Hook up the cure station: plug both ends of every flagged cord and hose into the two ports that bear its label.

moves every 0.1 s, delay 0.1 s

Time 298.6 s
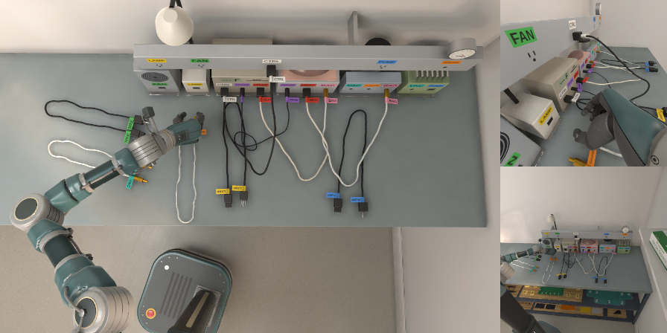C582 R455794326498577564600500503017t515525624i515569625m506543574r490540566l479539559e366754245

B550507477
B546506479
B540506481
B534505484
B526504488
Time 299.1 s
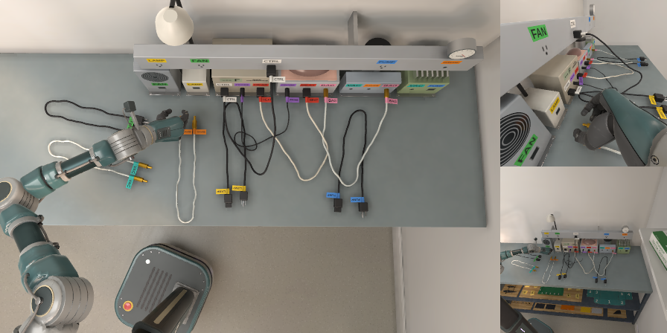C582 R444794328503577564600500496017t515525624i515569625m506543574r490540566l479539559e348754254

B518503492
B510502495
hold
hold
hold
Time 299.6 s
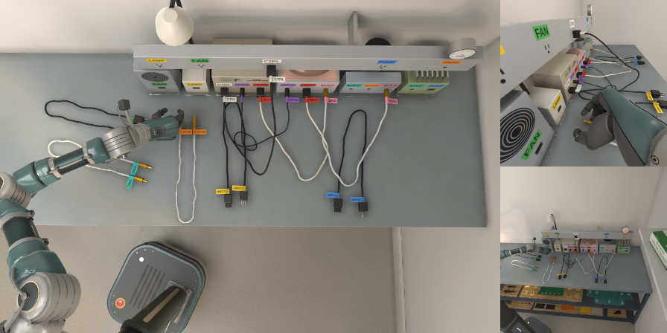C582 R441794329504577564600500493017t515525624i515569625m506543574r490540566l479539559e342754258

hold
hold
hold
hold
hold
R496500494500505500500
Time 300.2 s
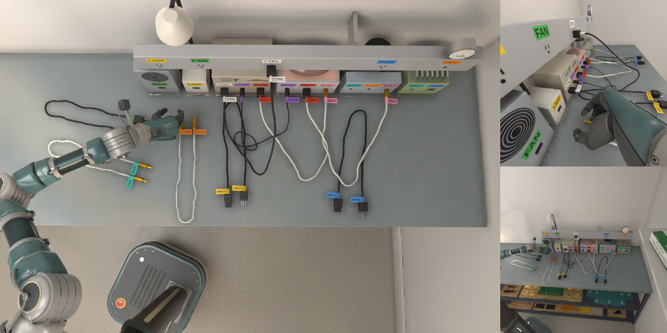C582 R441794329504577564600500493017t515525624i515569625m506543574r490540566l479539559e342754258

R490501488500510500500
R484502483500515500500
R482501481499517500500e483450503
R481500483499517501500e486463498
R482499484500517501500e487491488
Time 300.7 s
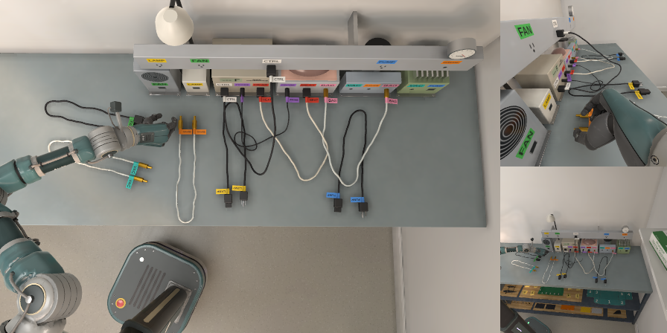C582 R435795323516577561596500474017t515525624i515569625m506543574r490540566l479539559e334738257

R483499482500517500500e487515479
R483498480499518499500e488524476
R482498480499519500500
R482498481500520500500
R482498482500519500500
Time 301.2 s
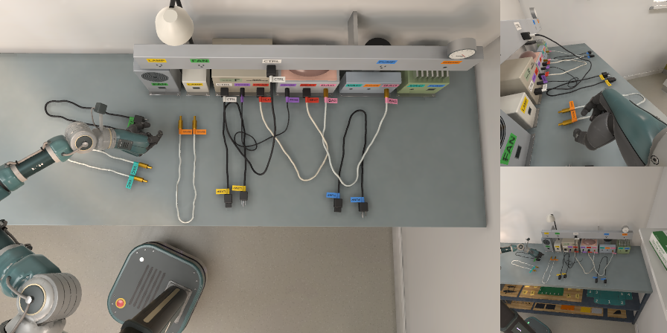C582 R426794313535578552583500444017t515525624i515569625m506543574r490540566l479539559e327741247

R482498482500519501500
R482499482500519501500e498500497
R482500481500519501500e499498499
R482501482500519501500e500498501
R483501482499519500500e501498503
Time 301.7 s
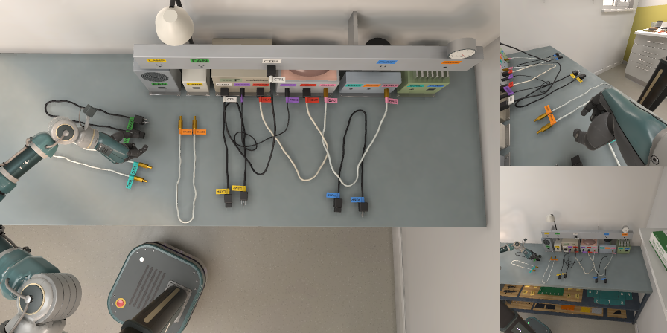C582 R416794303550578537559501419017t515525624i515569625m506543574r490540566l479539559e325743242

R483502482499518500500e502503502
R482504482500518501500e503505502
R482506482500519501500e503501504
R483508482500519501500e503498506
R484510483500518501500e504498508
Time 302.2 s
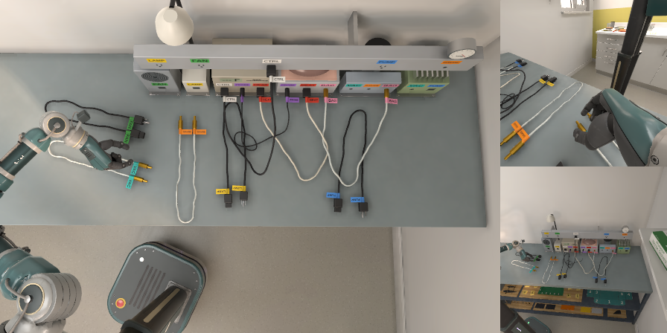C582 R407796293559579517527500404017t515525624i515569625m506543574r490540566l479539559e325744242

R483512482500518501500
R483516482500518501500
R484519482500518501500
R487519485500516501500
R490517489500512501500
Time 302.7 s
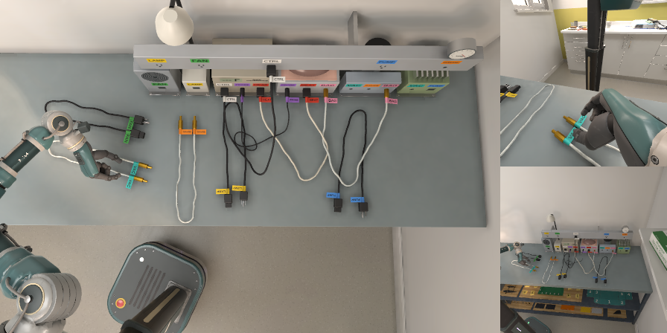C582 R397804283561579496494500400017t515525624i515569625m506543574r490540566l479539559e326744245

R494511493500507501500
R498504496
hold
hold
R514500497501500505500t500499500i500501500
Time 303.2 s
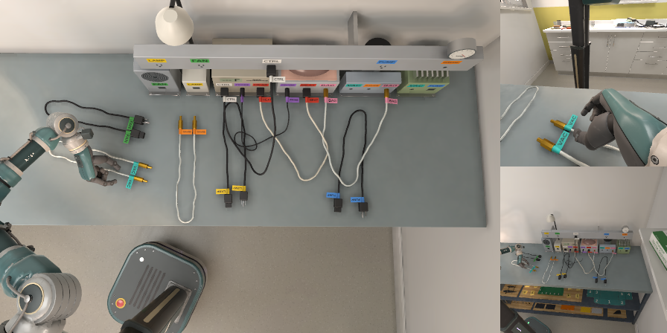C582 R394809280559580489482500402017t515525624i515569625m506543574r490540566l479539559e328746246

R526503496501500509500
R532514495497500508500
R530525496493500506500
R522527497
R512522497498500501500e514512508
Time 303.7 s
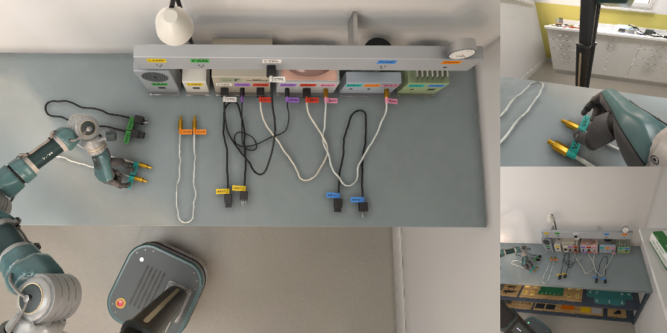C582 R406815279550585485482494402018t515524624i515570625m506543574r490540566l479539559e335750253

R504512497
R501505498
R501504498t497498501
Rt495498501
hold
R501504498t494497501
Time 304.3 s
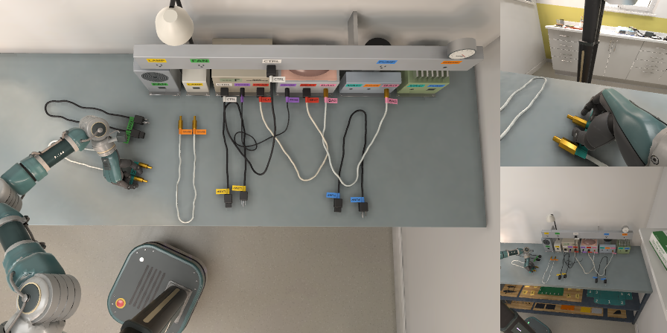C582 R409820278550585484482492402017t518525624i515570625m506543574r490540566l479539559e338753254

Rt495500501i500498500
Rt496503500i500496500
Rt497503500i500496500
Rt497504500i500496500
Ri500496500
Rt496503500i500495500
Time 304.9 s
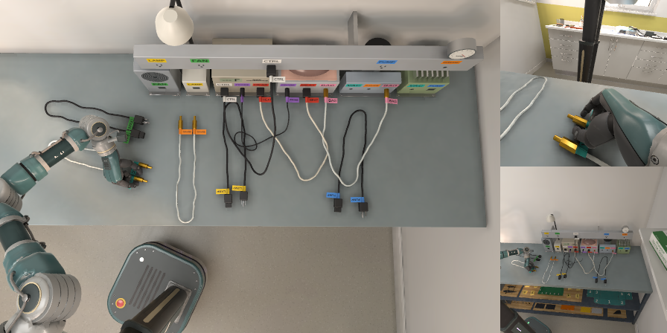C582 R409820279550585485482493402011t519528624i515566625m506543574r490540566l479539559e338753254

Rt496503500i500495500
Ri500495500
Rt496502500i501495500
Rt496502500i501495500
Rt496504499i501493498m500500499
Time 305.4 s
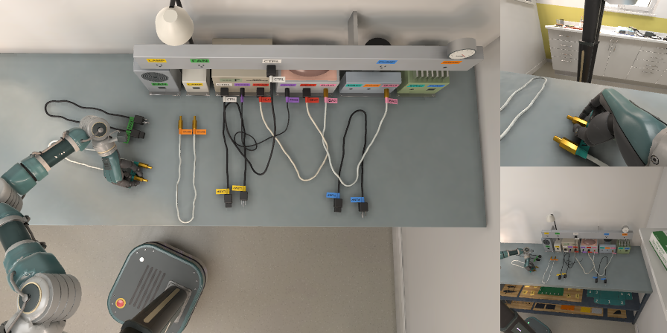C582 R409820278550585484482492402004t520532624i516560626m506543574r490540566l479539559e338753254

Rt497516495i503482493m500500497r500501498l500500498
Rt499527489i505472486r500500497
Rt499529487i505472485m500500497l501500497
Rt499530487i505471485m500500497r500500497
R501500498m500500497r500500497l501501498
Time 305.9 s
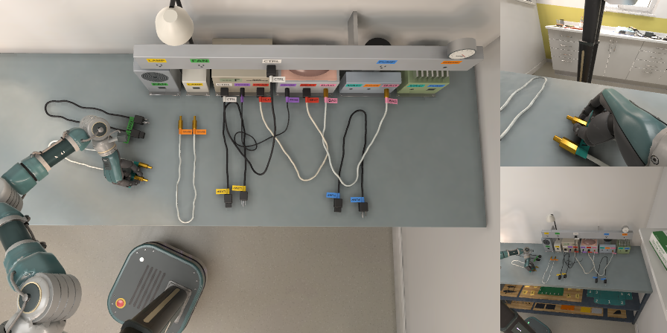C582 R409821278550585484482492402002t520533623i517557625m506543571r490540563l479539557e338753254

R501497498i505471485m500500497l500500498
R500490498500500499500m500500497r500500497l500500498
R499482498500499497500t500527488i504474487m500500497l500500498
R499473497499499495500t500519493i503482492m500500497r500501497l500501498
R499467497499498493500t500514496i502488496m500500497r500501497l500501498
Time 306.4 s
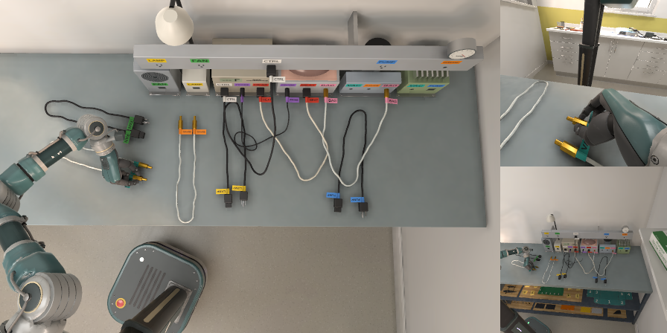C582 R409816278552584484483492402002t518533624i517557625m506544566r491540559l479540554e337752253

R499468497500498492500m500500497l500501498e490491493
R499474497500499493500t500516495i502486495m500501498r499501498e492492495
R500485498500500495500t501519493i503481492l500501499
R501495499t502521492i504478491m500501499r499502499
Rt502524490i505476489
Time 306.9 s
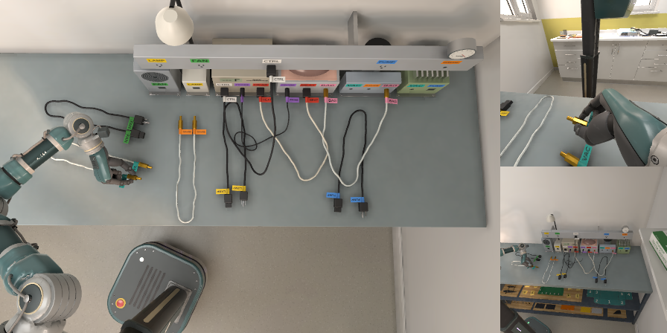C582 R409803277561577485484494402003t518533624i516558625m506544563r490542556l478541551e331748250

Rt502527488i505473487
Rt503530486i506471485
R500498498
R500486498500499496500
R499472498499498491500
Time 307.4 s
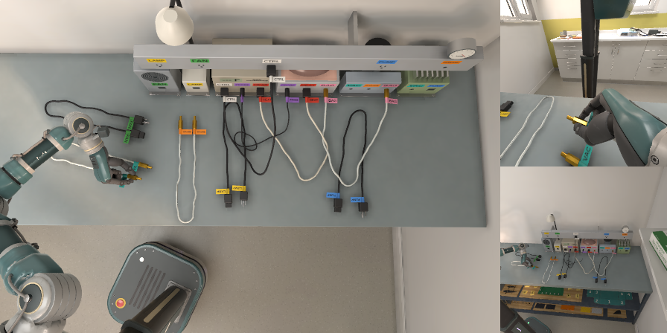C582 R409802277562577485484493402002t519534624i516558625m506545562r490543556l478542551e331748250

R498460497499498487500e490495489
R498452497499498484500e490494489
R498448497500498483500e491496488
R498448497500498483500e493499489
R499448497499499482500e494500490
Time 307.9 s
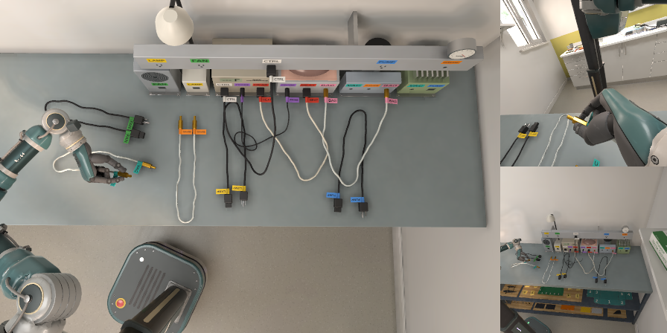C582 R408777277580558487486497401002t520534624i516558625m506545562r490543556l478542551e326746243

R500448497499499482500e499509492
R500448498499499483500e503518492
R499449497499499484500e508526494
R500448497499499486500e513529499
R500448497499498489500e515525504
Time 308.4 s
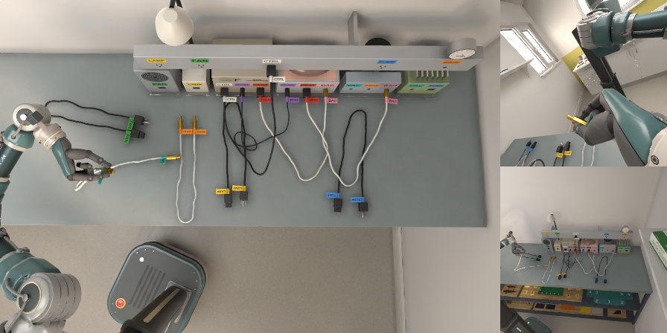C582 R408749276594531488488499401002t520534624i516558625m506545562r490543556l478542551e326751238

R500449497500499492500e515517509
R500451496500499494500e513509513
R501454496499499495500e514506516
R501457497499499495500e516507517
R500459497499499495500e519507519
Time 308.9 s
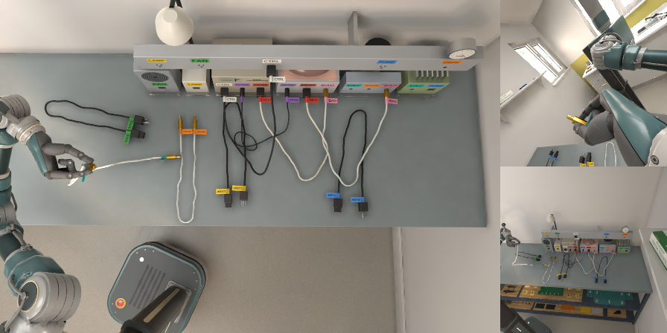C582 R407722275598519490490500400002t520534624i516558625m506545562r490543556l478542551e332759243

R500461497499499495500e520506520
R500464497500499496500e513498518
R500466497500499496500e504489514
R500467496500499496500e500485511
R500468496500499496500e500484511
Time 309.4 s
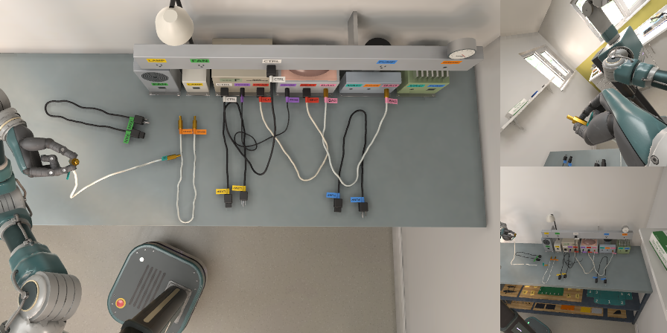C582 R407702274599512492492500400002t520534624i516558625m506545562r490543556l478542551e339758251

R501469497500499497500e500484511
R501469498499499497500
R501468497500500496500e511490516
R500468497500499496500e520495521
R501468497500499497500e525497523
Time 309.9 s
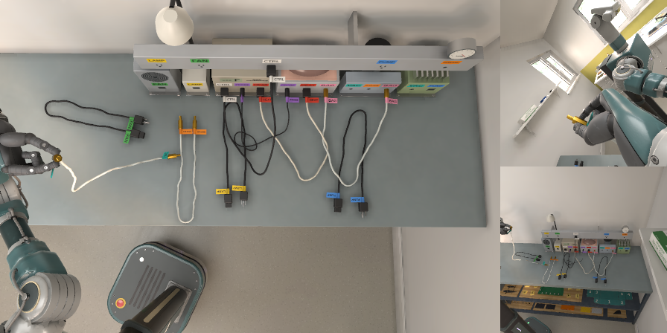C582 R407685274600506493493500400002t520534624i516558625m506545562r490543556l478542551e340750258

R500468497500499497500e525494523
R500468496500499496500e520489520
R500468496500499496500e518487518
R500468496500499496500e518485517
R501469497e520484517
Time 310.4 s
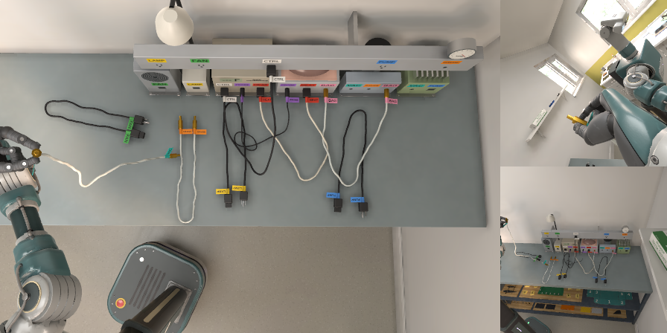C582 R407667273600500495495500400002t520534624i516558625m506545562r490543556l478542551e351745269

R501471497500500497500e515483514
R501475497500500497500e512485511
R500485497e508493506
R500494497e504499502
R500499498500499499500
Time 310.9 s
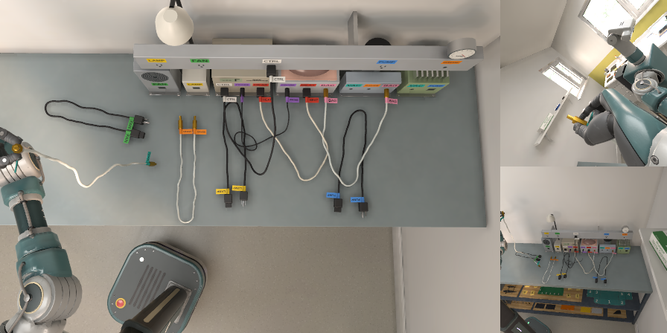C582 R407656273600496495495500400002t520534624i516558625m506545562r490543556l478542551e358737275

hold
R501500498500500500500
hold
hold
hold
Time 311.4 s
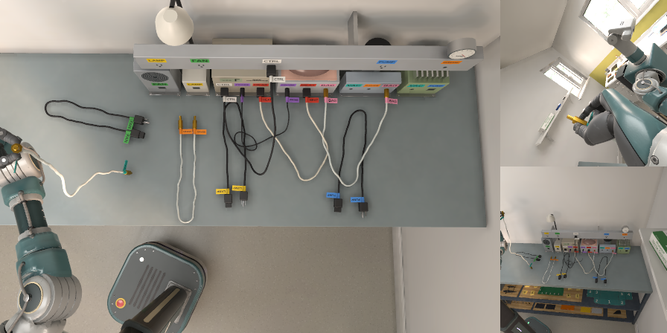C582 R406656273600496496496500400002t520534624i516558625m506545562r490543556l478542551e358738275

hold
hold
hold
hold
hold
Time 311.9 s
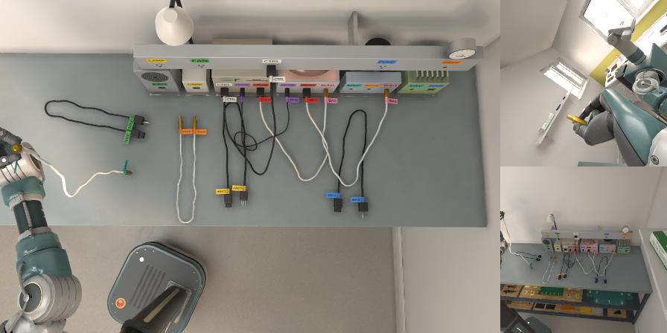C582 R406656273600496496496500400002t520534624i516558625m506545562r490543556l478542551e358738275

hold
hold
hold
hold
hold
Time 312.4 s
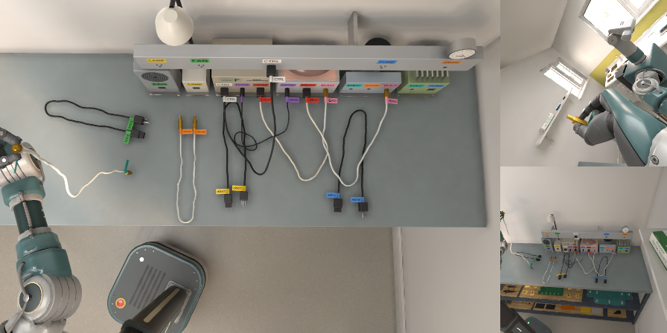C582 R406656273600496496496500400002t520534624i516558625m506545562r490543556l478542551e358738275

hold
R502485498500496500500e501489503
R502470498500492499500e503479506
R503464497500490499500e500472505
R503467497501491499500e494472501
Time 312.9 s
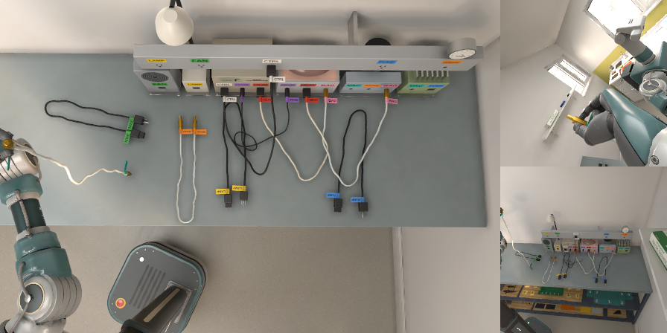C582 R407646273600495505505499400002t520534624i516558625m506545562r490543556l478542551e358730277

R502479497501494499500
hold
hold
R501500499
hold
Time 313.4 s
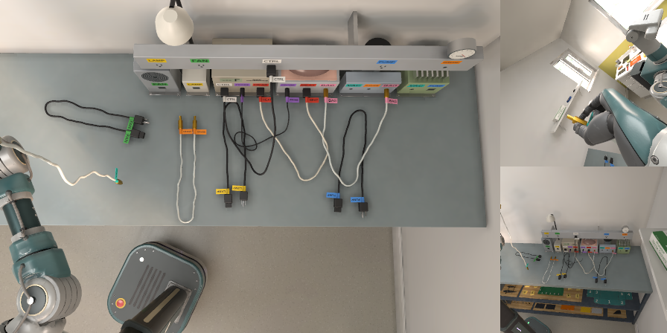C582 R407641273599494511511500401002t520534624i516558625m506545562r490543556l478542551e356725276

hold
hold
B498500500
B494498500
B487496501
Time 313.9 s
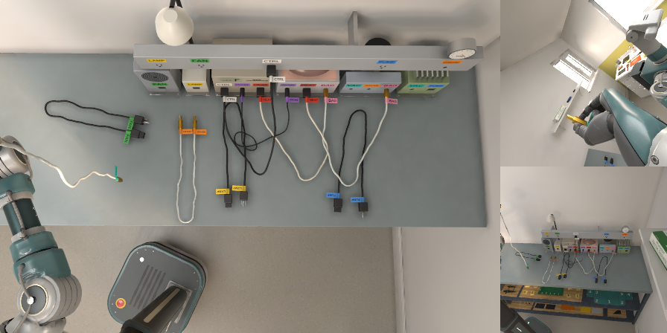C582 R407641273599494510510500401002t520534624i516558625m506545562r490543556l478542551e356725276

B478494501
B470492501
B464490502
B458488502
B452486503
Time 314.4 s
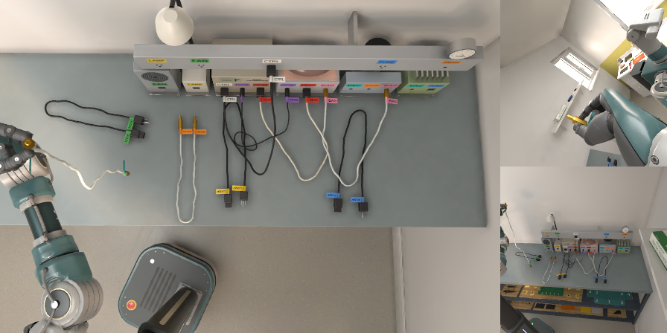C582 R422641271599494511511500401002t520534624i516558625m506545562r490543556l478542551e369725275

B447485503
B443484503
B439483503
B436481503
B433480503
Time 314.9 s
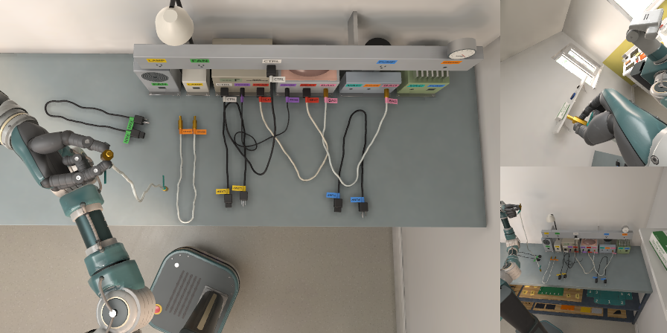C582 R452641267599494512512500401002t520534624i516558625m506545562r490543556l478542551e398725270

B432480503
B431481504
B431481504
B431481504
B433481503
